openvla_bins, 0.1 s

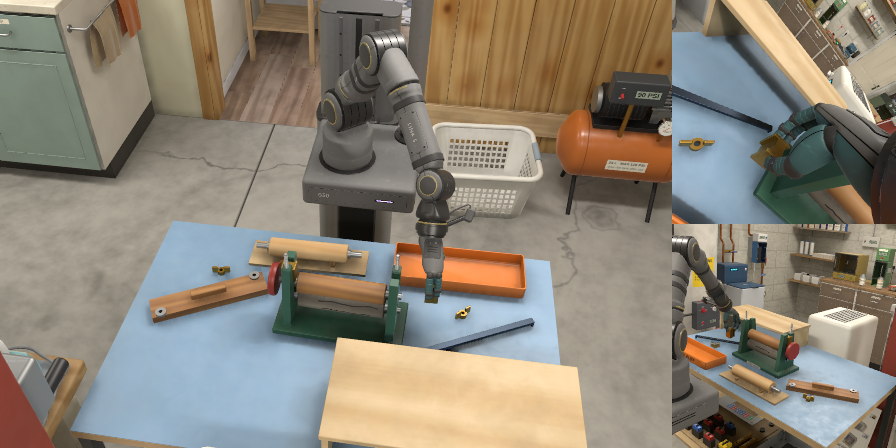R 201 132 1406, 1 72 69, -14 68 -72, 24, tips 13 20 104, 21 56 106, 6 57 105. Base. Camera 2024, 0 -73 -68

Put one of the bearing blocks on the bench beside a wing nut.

128 134 134 127 129 129 30 128 128 128 128 128 128 128 128 128 128 128 128
